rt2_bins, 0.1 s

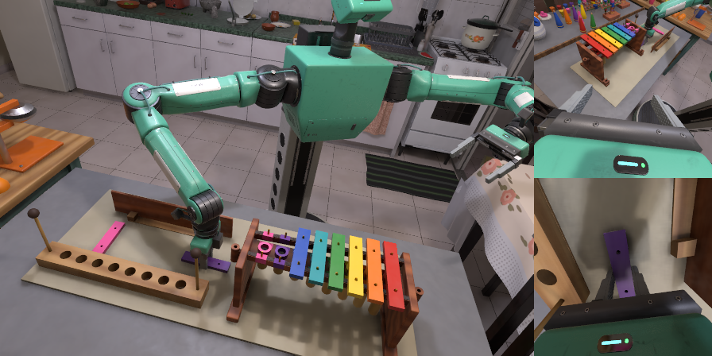R 442 -516 25, 0 0 -100, -87 50 0, 31. L 544 186 358, 6 -81 -59, -100 -7 0, 110. Base. Camera 1070 -603 811, -75 29 -60, 29 95 10

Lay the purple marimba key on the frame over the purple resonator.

0 128 127 132 128 128 130 199 128 128 128 128 128 128 0 128 128 128
